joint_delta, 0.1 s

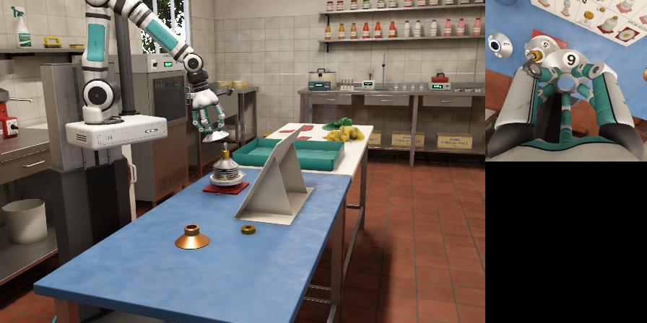R joints -44 -2 136 -1 32 145, 353 282 265, 18 16 -97, -16 -97 -19, 40, tips 0 -27 146, 27 -9 146, 17 23 146, -16 23 146, -27 -9 146. Torso joints 738. Base. Camera 1572 -865 543, -66 71 -24, 73 68 -2

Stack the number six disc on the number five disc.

R436615368512629485486t500502499i495501498m497496498r503496498l506501498
